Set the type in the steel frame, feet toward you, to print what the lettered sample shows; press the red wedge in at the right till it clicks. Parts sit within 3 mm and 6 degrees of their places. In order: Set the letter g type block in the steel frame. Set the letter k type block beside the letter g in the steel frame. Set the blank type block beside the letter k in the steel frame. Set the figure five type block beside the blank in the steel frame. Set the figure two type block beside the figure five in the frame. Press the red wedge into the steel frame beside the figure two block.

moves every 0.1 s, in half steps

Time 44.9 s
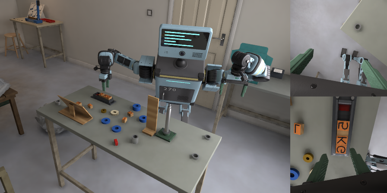C529 R437686601500600500523500597050e437647679 L630644525500600500401500514110e686625564

R567488442500464500500e465492430
R569492443500462500500
R569496441500462500500
R569498441501464498500
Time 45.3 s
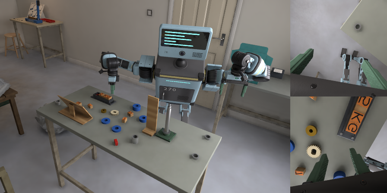C529 R452684588499600500494500600050e428648661 L630644525500600500401500514110e687625564

R569502441501464498500
R569504441500462500500
R567508442500462500500
R567512442498464499500
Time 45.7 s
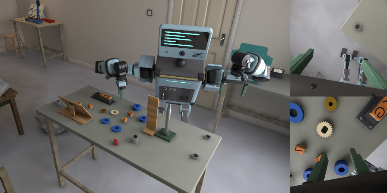C529 R467685575500600500466500594050e423657635 L630644525500600500401500514110e687625564

R567518442498464499500e511534389
R565524446500464500500e518526399
R555532454500466500500e518520423
R544542465500470500500e513514451
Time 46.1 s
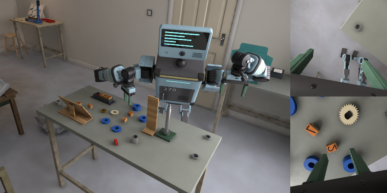C529 R480692564499600500442499582050e426664613 L630644525500600500401500514110e686625564

R527544477500476500500e506508476
R514536489498482499500e502504495
R506520496499490497500
R500508500
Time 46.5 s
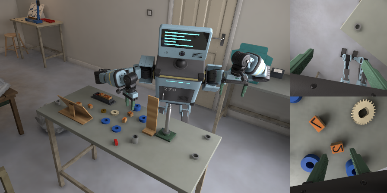C529 R483698561500600500433500575050e427665609 L630644525500600500401500514110e686625564

R500500500500500500500
R500500500
R500502500
R502512501
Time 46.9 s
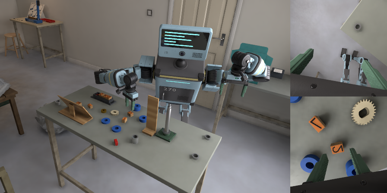C529 R483699561500600500433500575050e427665610 L630644525500600500401500514110e686625564

R504524500
R505534498
R505538498500498500500
R503534499
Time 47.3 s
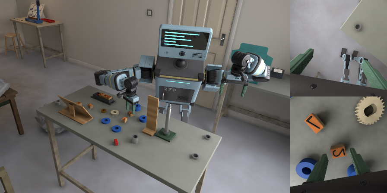C529 R484706561500600500433500574050e427668610 L630644525500600500401500514110e686625564

R502526501
R501518503
R500512500
hold
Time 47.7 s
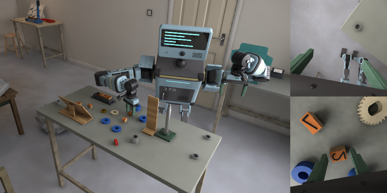C529 R484710561500600500433500574050e427669611 L630644525500600500401500514110e686625564

R500502500
R500500500500500500472
hold
R500500500
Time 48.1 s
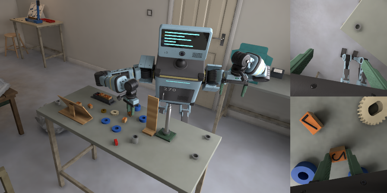C529 R484710561500600500433500574033e427669611 L630644525500600500401500514110e686625564

hold
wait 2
R500482500
R500460500500502500500
R497442503500508500500
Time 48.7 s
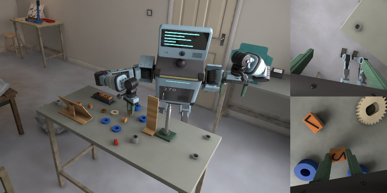C529 R484706561500600500433500575033e427668610 L630644525500600500401500514110e686625564

R490432507500516500500
R473430521500526500500
R454434535500532500500
R441450546500534500500
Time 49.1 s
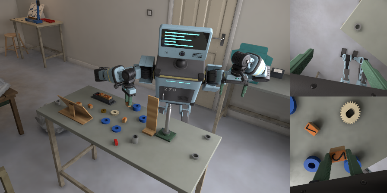C529 R478690566500600499448500585033e425662615 L630644525500600500401500514110e686625564

R435466554503534499500
R429476557503534499500
R427484558500534500500
R426490559499534502500
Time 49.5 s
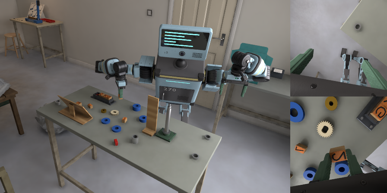C529 R463685578501600500472500596033e423656639 L630644525500600500401500514110e686625564

R428494560500534500500e516476614
R426498559500534500500
R427500558500534500500
R427502558502534501500e537468595
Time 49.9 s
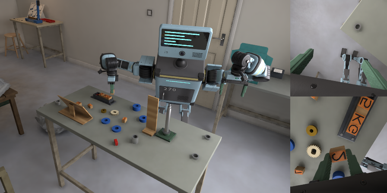C529 R447684592501600499498501600033e428651664 L630644525500600500401500514110e687625564

R426502559502534501500
R426504559499534502500
R429508558499534502500
R429514558502534501500
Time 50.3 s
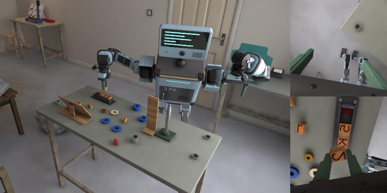C529 R431685605500600500524500597033e438646681 L630644525500600500401500514110e687625564

R429522557502534501500e530500541
R439530550500532500500
R450538539499528502500
R469540526501522503500
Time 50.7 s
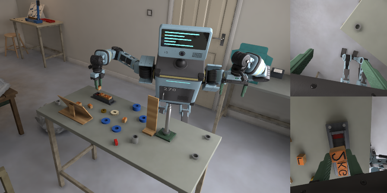C529 R418692616501600500547500588033e444645689 L630644525500600500401500514110e686625564

R484536512502516501500
R494522504500508500500
hold
hold
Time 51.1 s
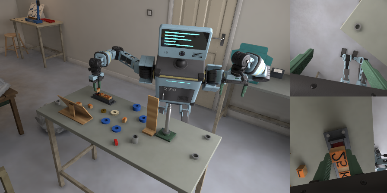C529 R415697618500600500553500585033e445645690 L630644525500600500401500514110e686625564

hold
R508506497
R514512493
R513518490
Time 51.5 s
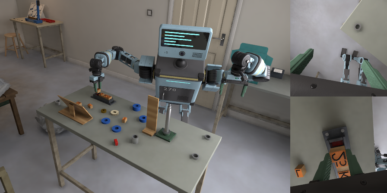C529 R417698617500600500553500585033e445645690 L630644525500600500401500514110e686625564

R512520492e496510498
R508520497
R503516499
R501514498
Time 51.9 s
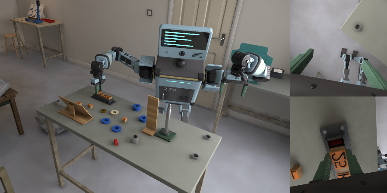C529 R418702616500600500553500585033e445647689 L630644525500600500401500514110e686625564

R503514497
R503510499
R503506499
R503506499
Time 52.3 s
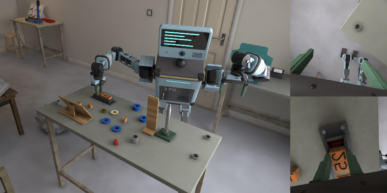C529 R419705616500600500553500585033e444647689 L630644525500600500401500514110e686625564

hold
hold
R500500500500500500500
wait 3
R500500500500500500517
hold
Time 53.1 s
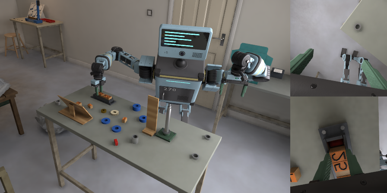C529 R419705616500600500553500585037e444646689 L630644525500600500401500514110e686625564

hold
hold
hold
R501484498
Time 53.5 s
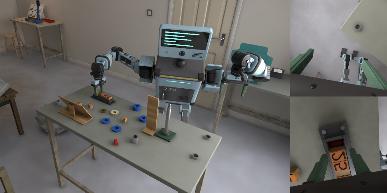C529 R419704616500600500553500585050e444646689 L630644525500600500401500514110e686625564

R501466498
R504448491501494498500
R508434477499490497500e485498480
R517438451500486500500e469502460
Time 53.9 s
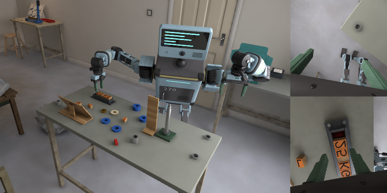C529 R420692612500600500549500587050e443645687 L630644525500600500401500514110e686625564

R528450427500484500500e454502434
R535466410500482500500e448506418
R537478405500482500500e448514405
R537488405500482500500e452524400
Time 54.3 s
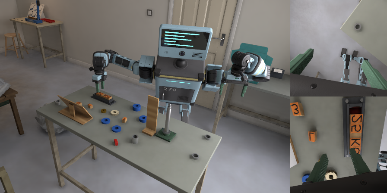C529 R428685592500600500536500593050e432647671 L630644525500600500401500514110e686625564

R536492402500482500500
R536496402500482500500
R538500403500482500500
R538500403500482500500
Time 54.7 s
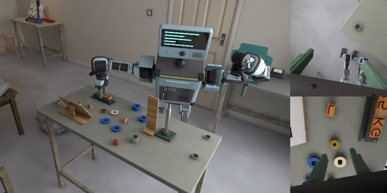C529 R435684571500600500523499597050e424654646 L630644525500600500401500514110e686625564

R538500403498482499500
R538500403498482499500
R537500405499482502500e515526391
R537502405499482502500e522506394
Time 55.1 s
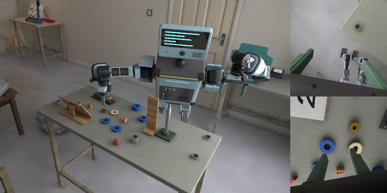C529 R443684549501600500509500600050e424662619 L630644525500600500401500514110e687625564

R538500403499482502500e528496401
R538500403500482500500e532490411
R536500402498482499500e535476419
R535502404497484501500e538464423
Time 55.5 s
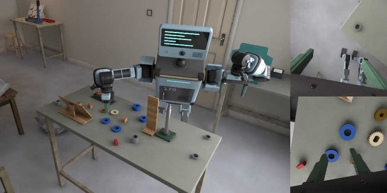C529 R451684527501600501496499600050e431659598 L630644525500600500401500514110e687625564

R535502404497484501500e545458426
R535502404498482499500e553464423
R536506402498482499500
R533518403497482501500
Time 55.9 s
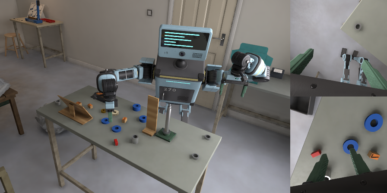C529 R459685506501600501482499598050e443652581 L630644525500600500401500514110e686626564

R533518403497482501500
R530532417497484501500
R526542431497486501500
R514548454497488501500
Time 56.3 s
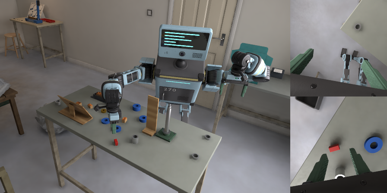C529 R466692489500600500470500596050e459652565 L630644525500600500401500514110e686626564

R507546475498490499500
R500530489
hold
R498502499
hold
